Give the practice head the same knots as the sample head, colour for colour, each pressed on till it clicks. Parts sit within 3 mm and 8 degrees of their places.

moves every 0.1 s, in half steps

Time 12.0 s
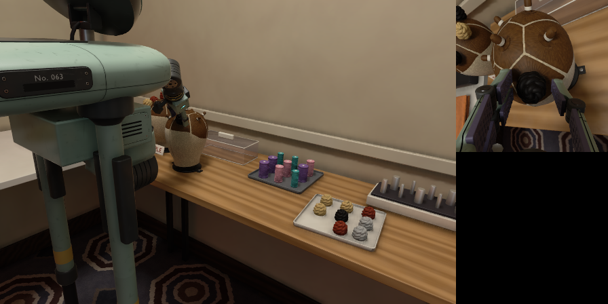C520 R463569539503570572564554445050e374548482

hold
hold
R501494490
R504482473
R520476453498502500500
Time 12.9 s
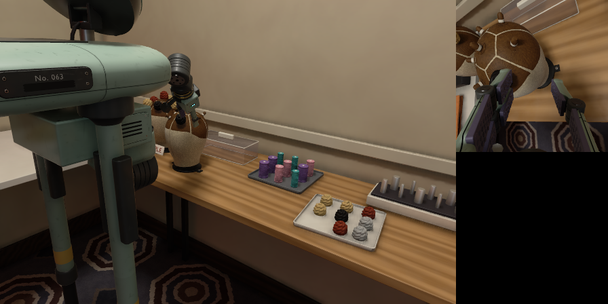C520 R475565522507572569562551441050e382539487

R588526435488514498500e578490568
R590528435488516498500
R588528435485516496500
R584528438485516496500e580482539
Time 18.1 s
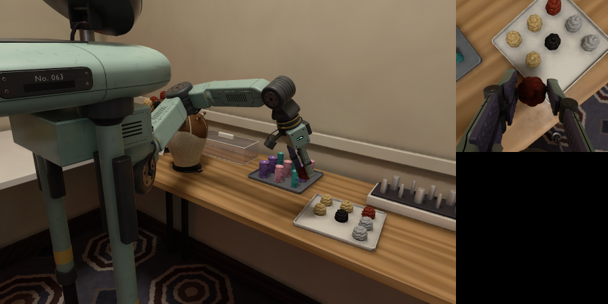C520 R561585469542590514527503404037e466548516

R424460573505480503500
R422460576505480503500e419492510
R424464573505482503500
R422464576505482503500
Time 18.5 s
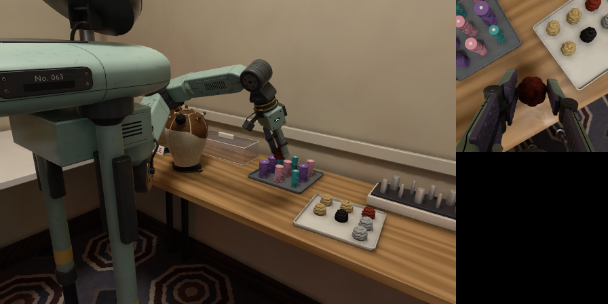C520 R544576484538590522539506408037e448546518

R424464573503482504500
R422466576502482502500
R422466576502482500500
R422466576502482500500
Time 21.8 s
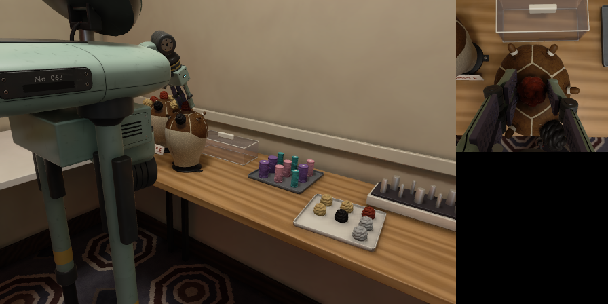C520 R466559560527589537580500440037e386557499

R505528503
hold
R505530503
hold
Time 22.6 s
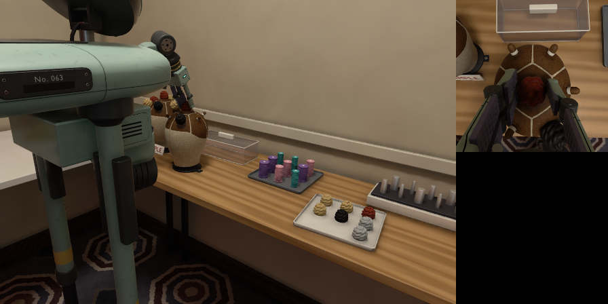C520 R466560560526589536580501440037e386557499

hold
hold
R500494498498500498513
hold
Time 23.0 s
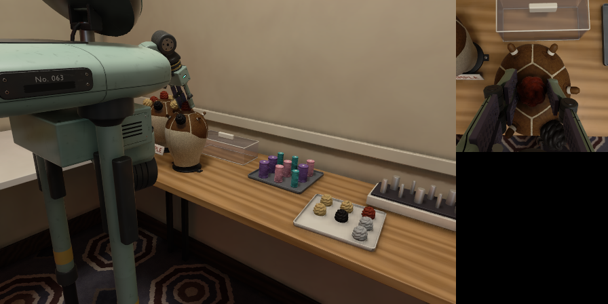C520 R466559560526590536580500440039e386556499

hold
hold
hold
R500502500
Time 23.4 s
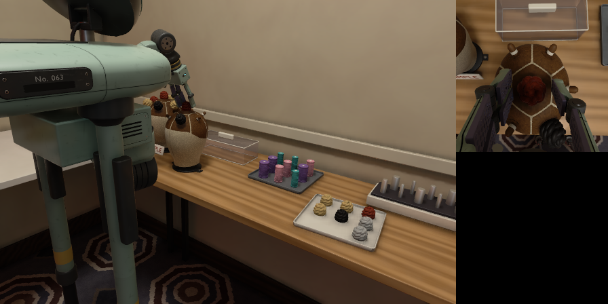C520 R465559559527590535580500440050e386556499

R501490496
R502468488
R518454471
R544456451502500500500
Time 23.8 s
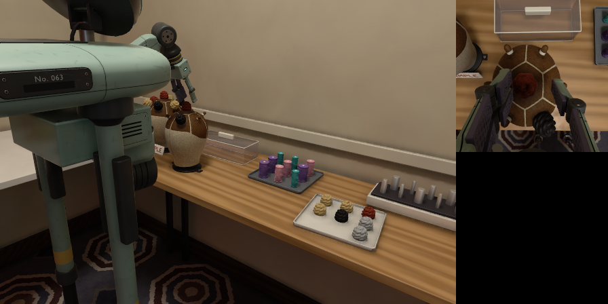C520 R468552555527590535580499440050e388553499

R570468436
R582484434504500497500
R590498435505500495500
R594506436505500495500
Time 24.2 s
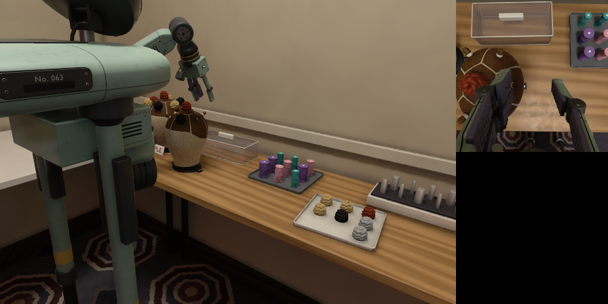C520 R486549541528588539580500440050e394546501

R592512438503500495500
R594518436503502495500
R590524439505502495500
R591526441505500495500
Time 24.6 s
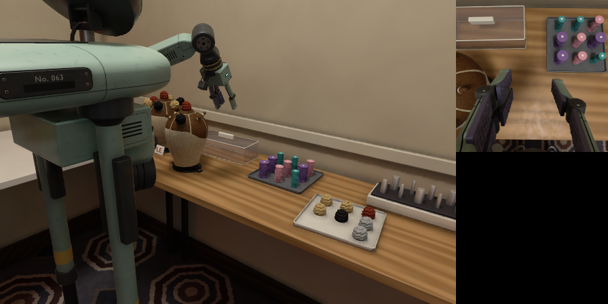C520 R506553528531585542580500440050e404540505

R591528441505500495500
R591530441505500495500e579500533
R591534441505502495500e588506536
R589538443503502495500e594512533
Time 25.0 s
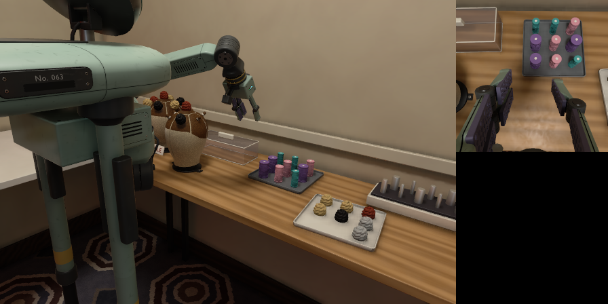C520 R526560516533583545580501440050e420538511

R587538441505500495500e597512527
R587540441505500495500e595502515
R587542443505500495500e596494505
R587546443505500495500e604516509
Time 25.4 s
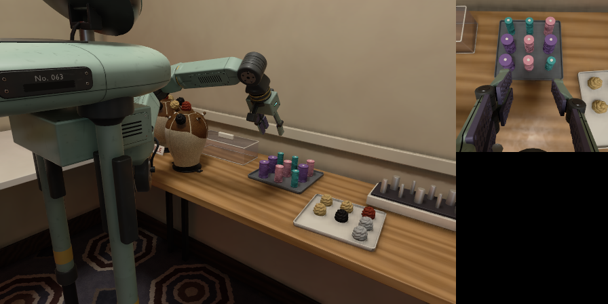C520 R544569504535580549580501440050e441538514

R585550443505502495500e604526507
R581552446505502495500e596514494
R583556446505500495500e595504485
R581558446505500495500e592508481
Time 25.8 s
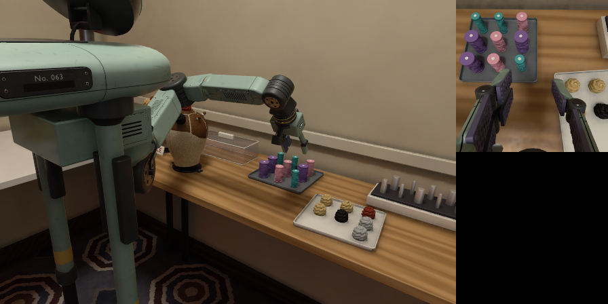C520 R562581492538577552580501440050e463541514

R578562451503500495500
R576566453503502495500
R573570457505502495500
R568574464505500495500
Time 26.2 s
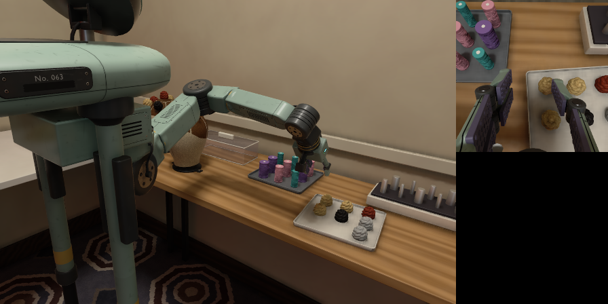C520 R578595483540574554580501440050e482545508

R551566479503500495500
R533556493501502496500
R517536504502502498500e512526502
hold
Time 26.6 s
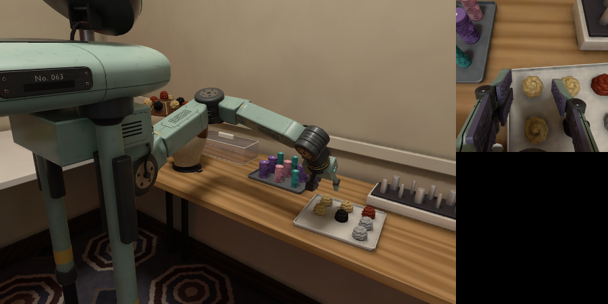C520 R585605481542572556580500440050e491551505

hold
hold
R500500500
R505514505
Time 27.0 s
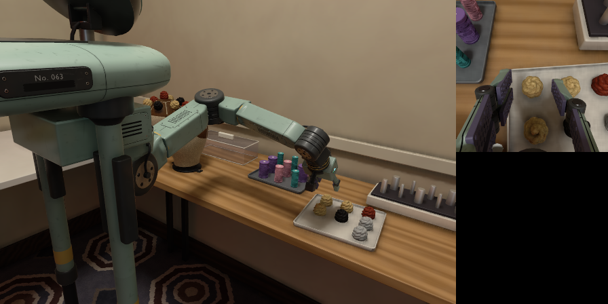C520 R585605481542572556580500440050e491551506

R510534513
R515548518
R514550516
R510540513
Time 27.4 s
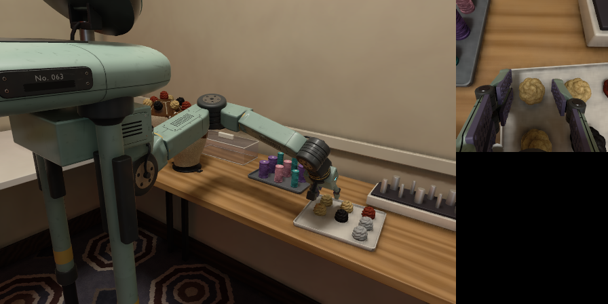C520 R588615485542572556580500440050e492555506

R505528507
R502516502500500498476
R500508500
R500504500500500500500
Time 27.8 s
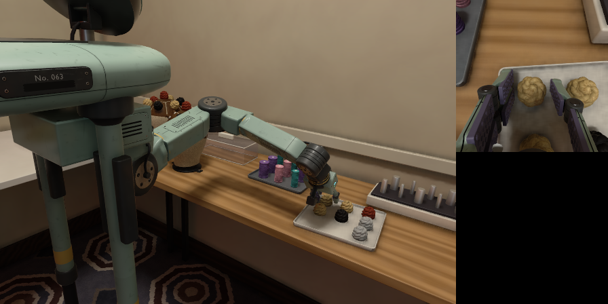C520 R588618485542572556580500440043e493558507

hold
hold
hold
hold
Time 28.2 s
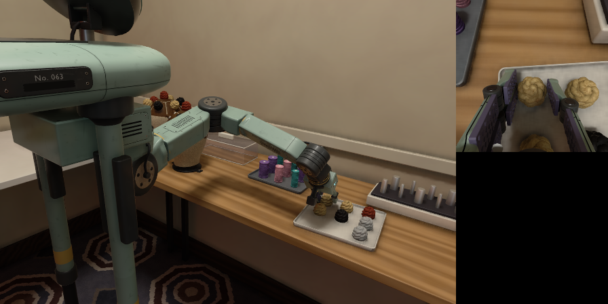C520 R588618485542572556580500440038e493558507

R496478503
R491452507
R475428522498498500500
R459420536496496503500e445464522
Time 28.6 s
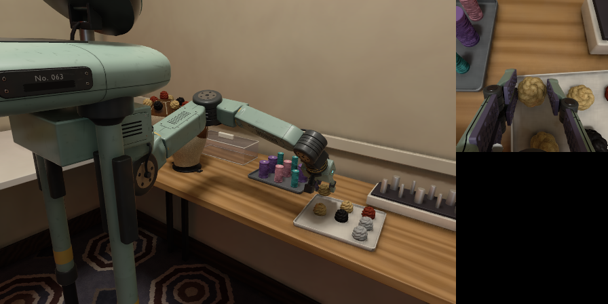C520 R584607488542572555580499440038e489553508

R445422550492494503500
R437432557489492506500
R432438564487490506500
R429440567485488506500
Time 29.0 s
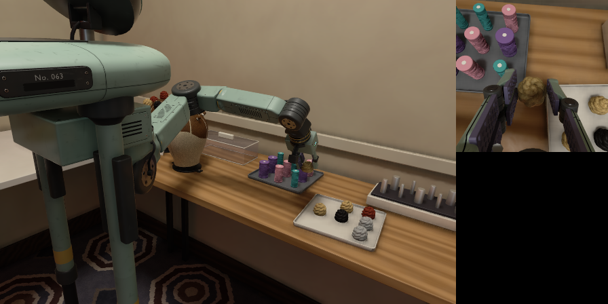C520 R571592500536578551584497445038e472547513

R427444569485488506500e418490520
R425448569485488506500e422496517
R423454570485488506500e423498513
R423454572485488506500e424496509
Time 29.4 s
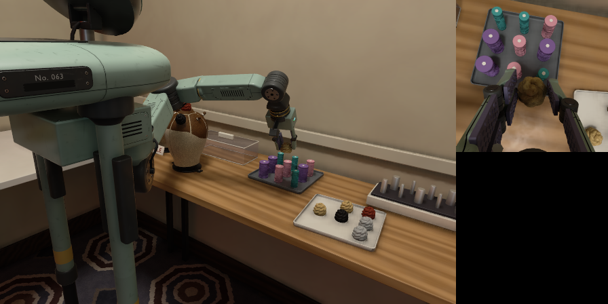C520 R554582515529585544588495453038e455545517

R423458570487488506500e432500506
R421458572485488506500
R421462572485488506500
R421464572485488506500
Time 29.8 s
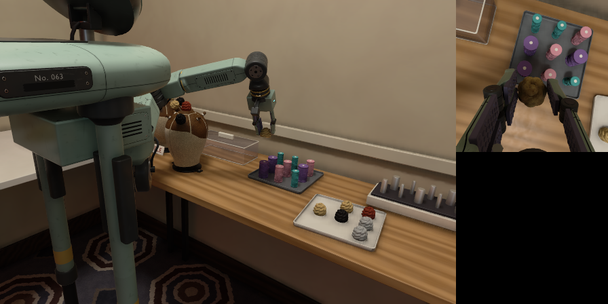C520 R537573530522591536592493461038e440545517

R420464574487488506500
R421466572487488506500
R420466574485488508500
R419470572485488508500
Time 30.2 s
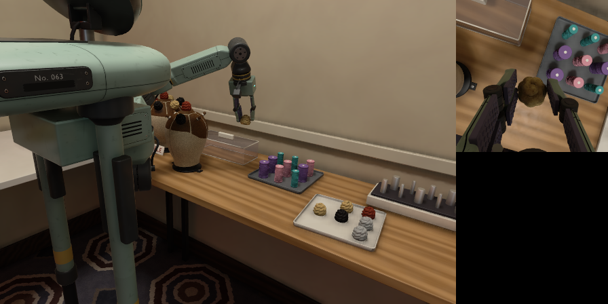C520 R520566545515595528595494470038e430544516

R421472572487488506500
R418472574487488506500
R418474574485488506500
R418478576485488506500
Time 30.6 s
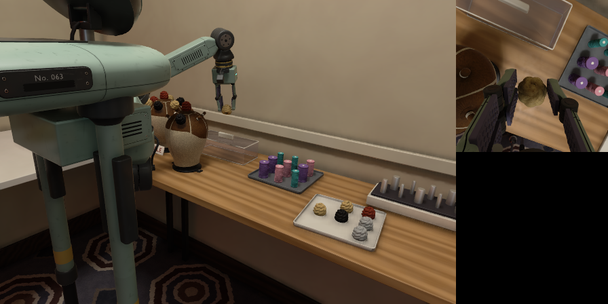C520 R502560561510598517598494479038e426543514

R420482574487488506500
R420486574487488508500
R416490575487488508500
R418496574487490508500
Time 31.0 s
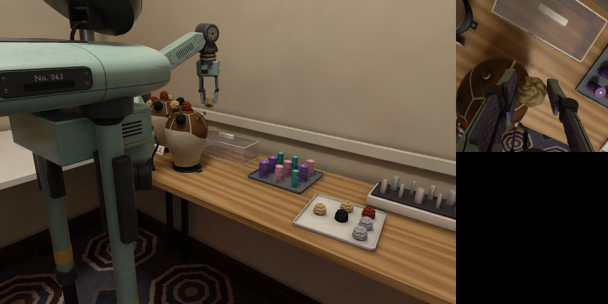C520 R485557576504600507599496488038e428540514

R419502572487490506500e542478498
R428508563487490506500e553474492
R445514538493492505500e530488498
R464522517497494505500e500502502
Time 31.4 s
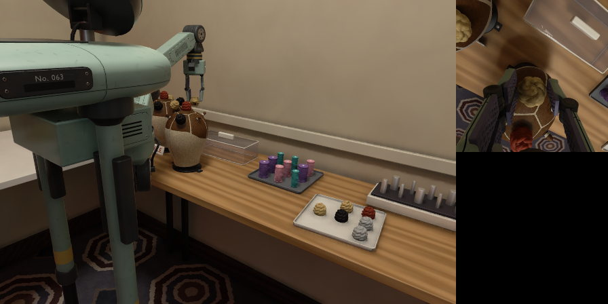C520 R471559586501600498600498494038e436537513

R482518505499496504500
hold
hold
hold
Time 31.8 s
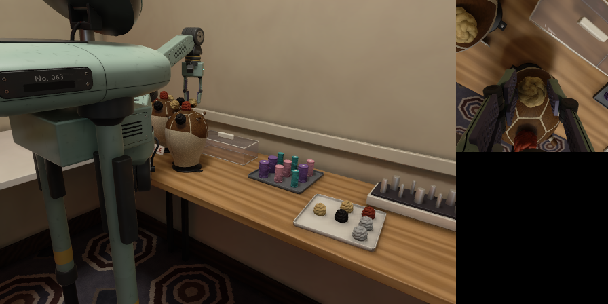C520 R469561587500600498600500495038e435538514

R501510492
R501520482
R499524476
R499524476
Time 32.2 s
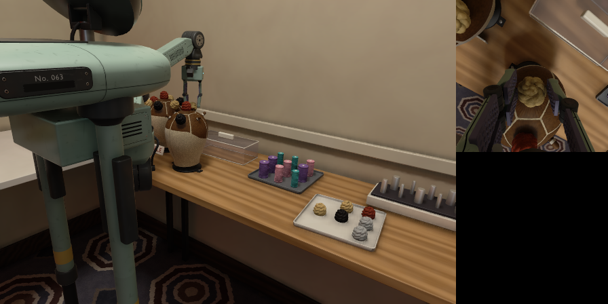C520 R469565583500600498600500495038e428539513

R499522478
R499522482
R500520486
R500522488
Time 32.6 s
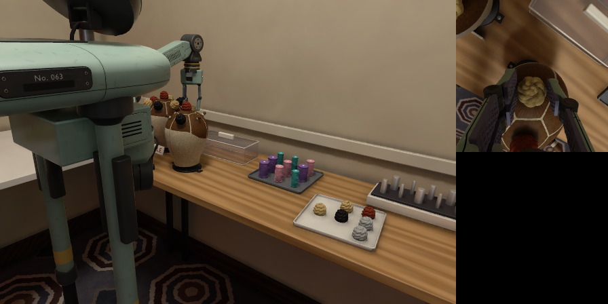C520 R469567580500600500600500496038e421540512

R500524488
hold
R501522490
hold
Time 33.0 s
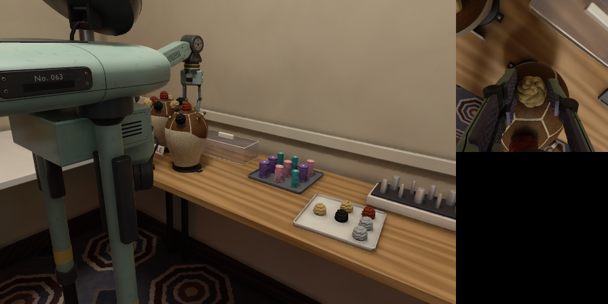C520 R469568580500600500600500496038e420540512

R501520492
hold
R501518494
R502508498
R502500502
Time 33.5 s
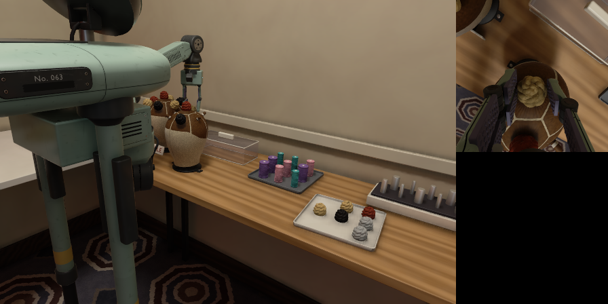C520 R469568580500600498600500496038e421541512

R502496502
R502496502
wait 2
R502496502500500498512
hold
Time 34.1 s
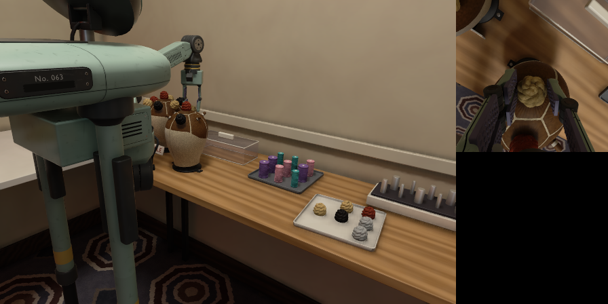C520 R469568580500600497600500496038e422541512

hold
hold
hold
hold
R503490504
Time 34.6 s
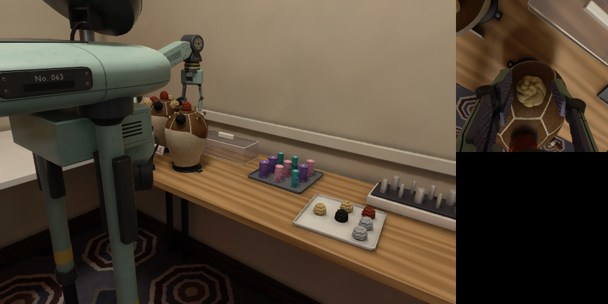C520 R469567580501600497600499496050e422541513

R507470509
R527456502
R554458484498500500500
R576472465496500501500e548476495
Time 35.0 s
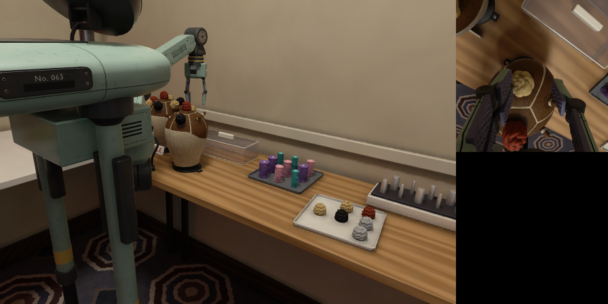C520 R475560580501600497600499496050e431537513

R585490447494498501500e532482495
R584508440492496501500
R586518435490496499500
R584524436488496498500
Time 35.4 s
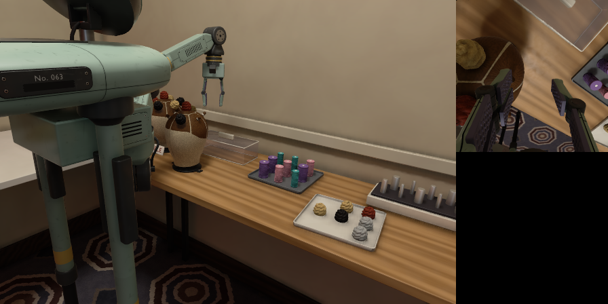C520 R493560568500600491600500498050e437535513

R585526433488496498500
R582526436488496500500
R582526436488496500500
R583528434488496498500
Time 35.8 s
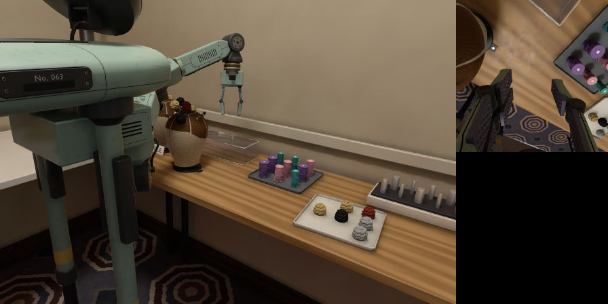C520 R511566555501599483600499501050e443538515

R583528434488496498500
R580526436488496498500e539510503
R582528434488494500500
R582526436490494499500
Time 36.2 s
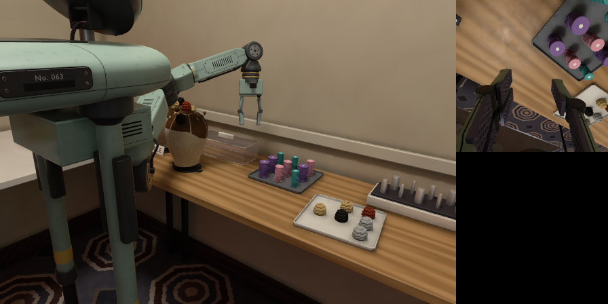C520 R529572541503597474600499505050e452541515

R582528436490496497500
R582528434488496498500
R580528434488496498500
R582528436488496498500
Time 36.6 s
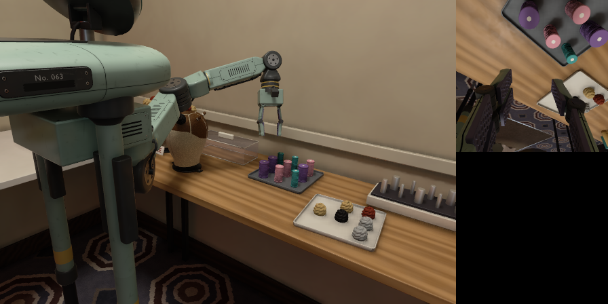C520 R546577527504594467600498508050e463546515

R582528436488496500500
R583528434490494499500
R580528434490494497500
R582528434488496498500
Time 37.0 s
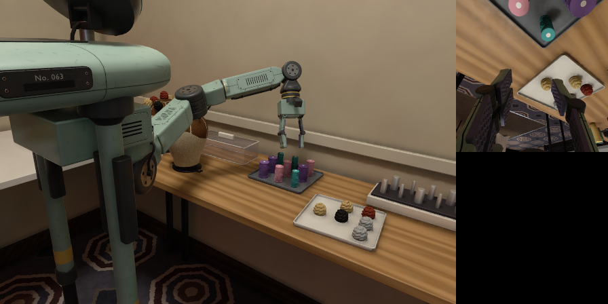C520 R564583513506591459599499511050e477551513

R580528436488496498500
R582530434490496497500
R580530434490494497500e563520471
R580532434490494499500e563520463
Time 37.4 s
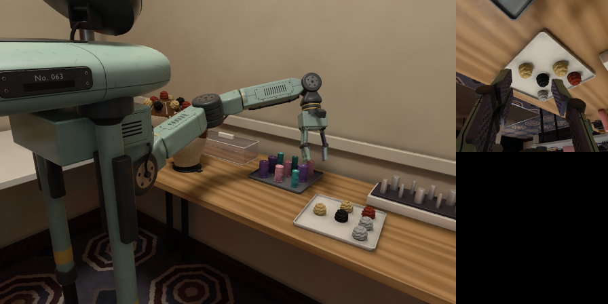C520 R581590499508587452599499514050e491556507

R580534434490496499500e565524456
R574540437490496497500
R565544442490496497500
R548546455492496497500
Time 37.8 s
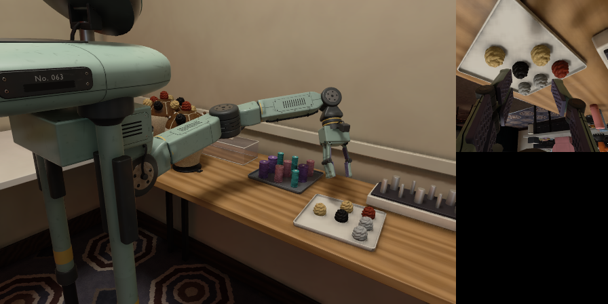C520 R597598486510583445598500517050e504562498

R530542469494496499500
R514530482496496499500
R503512493
R500502500
